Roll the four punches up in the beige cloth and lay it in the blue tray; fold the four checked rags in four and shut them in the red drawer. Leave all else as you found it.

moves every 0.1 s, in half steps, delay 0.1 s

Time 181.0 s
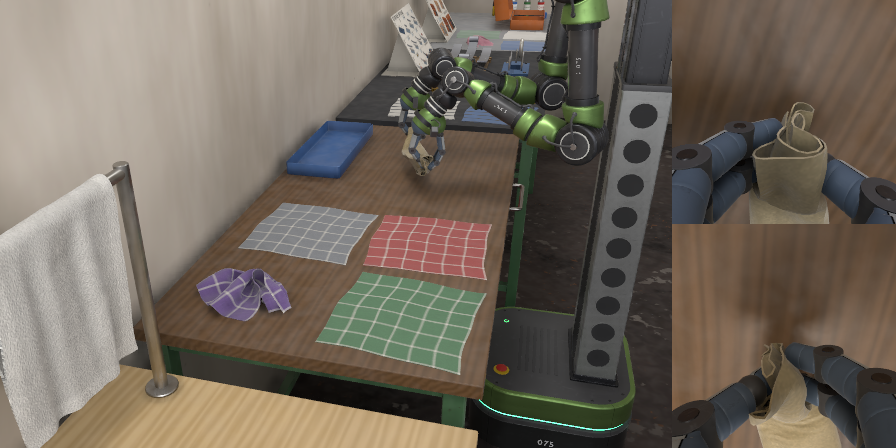C527 R554664726498600500599502487000t500494646i512509647m488511647e656634732 L557664670498600500400498503001t500509646i512491647m488491647e643633618

R449482561502512506500 L429480558502506506500
R448482559502512506500 L428482559502506506500
R448484559502512506500 L428484559502508506500
R448486557501514504500 L427488557
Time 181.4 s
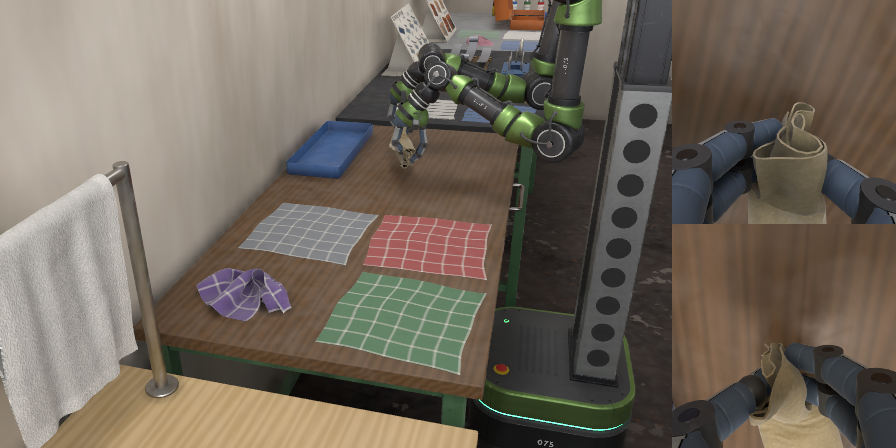C527 R546662735496600501598504480000t500494646i512509647m488511647e649633733 L545662679496600501400496507001t500509646i512491647m488491647e632634626

R447488555501514504500 L427488557503508503500
R447490555499514504500 L426490555504506505500
R445494556500512506500 L425492555504506505500
R443494556500512506500 L425494555502506506500
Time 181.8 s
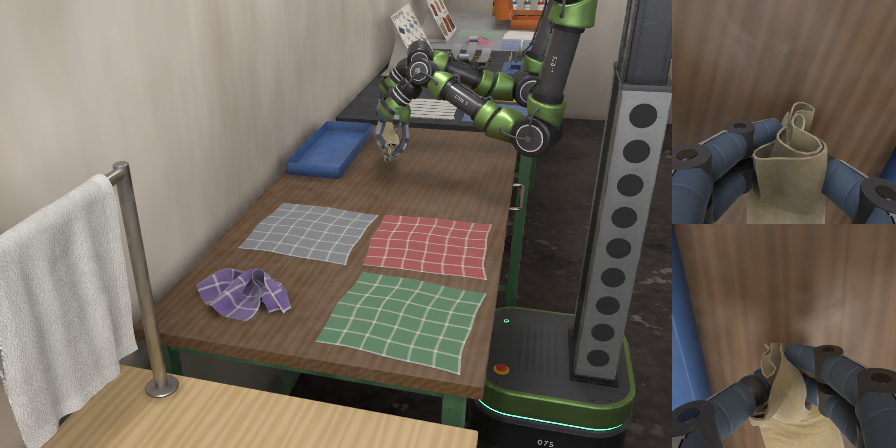C527 R538661744494600502596506473000t500494646i512509647m488511647e642632734 L534661688494600502401494510001t500509646i512491647m488491647e621633634

R442496557502512506500 L421494557502504506500
R442496557502510506500 L419494559502504506500
R440496557502510506500 L417494560502504508500
R437496556500510506500 L417496560
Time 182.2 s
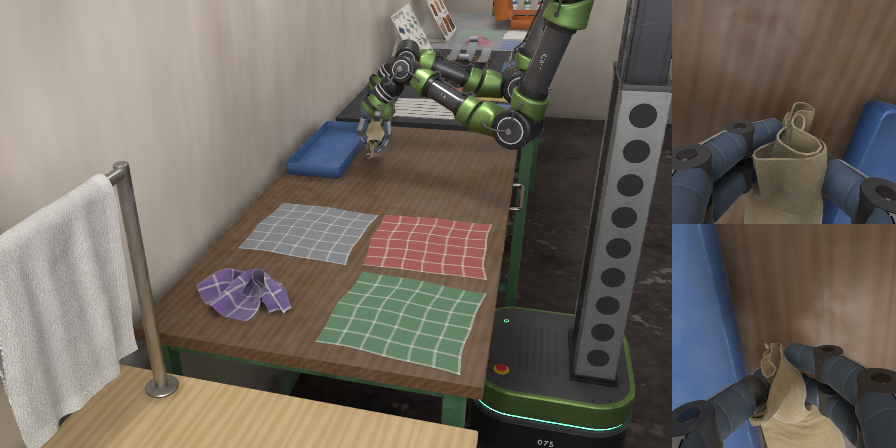C527 R528661752492600503594509468000t500494646i512509647m488511647e634630736 L521661696492600502401492513001t500509646i512491647m488491647e611631642

R437496556500510506500i500475487 L417496558502504508500
R437496554500510508500 L416496556502504506500
R439496553502510508500 L418496555502504508500
R442496550502510508500 L420496553502504508500
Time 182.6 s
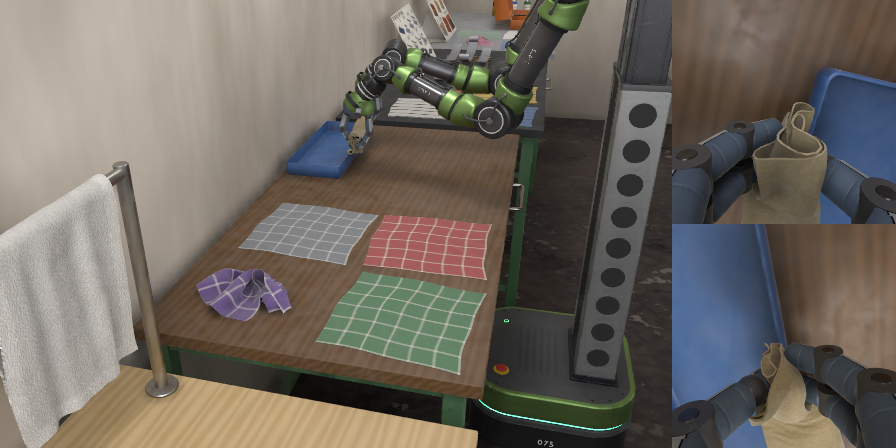C527 R517661762489599503592512463000t500494646i512509647m488511647e623626739 L507661707489599503402489515001t500509646i512491647m488491647e598625652

R445496545500510506500 L425496549502504508500
R448496542500510506500 L429496544
R451498539500510506500 L435498540504504505500
R454502534502510506500 L438502537504504505500
